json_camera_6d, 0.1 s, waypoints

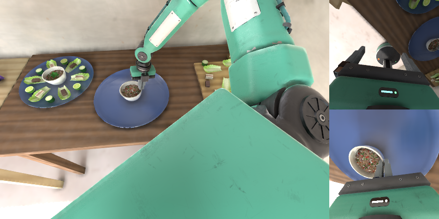R -122 -120 768, -20 58 79, 92 -17 36, 4. L -512 -35 366, 0 53 85, 76 -55 34, 110. Head -40 58. Camera 644, 0 -53 -85
{"right": {"position": [-0.122, -0.120, 0.768], "rotation": [-0.344, -0.798, 0.495, 0.917, -0.172, 0.359], "gripper": 0.004}, "left": {"position": [-0.512, -0.035, 0.366], "rotation": [-0.644, -0.649, 0.404, 0.765, -0.546, 0.342], "gripper": 0.110}, "head": [-0.700, 1.011]}

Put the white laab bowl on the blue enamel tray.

{"right": {"position": [-0.122, -0.117, 0.769], "rotation": [-0.344, -0.799, 0.494, 0.916, -0.170, 0.363], "gripper": 0.026}, "left": {"position": [-0.513, -0.035, 0.366], "rotation": [-0.650, -0.645, 0.402, 0.760, -0.551, 0.345], "gripper": 0.110}, "head": [-0.696, 1.010]}
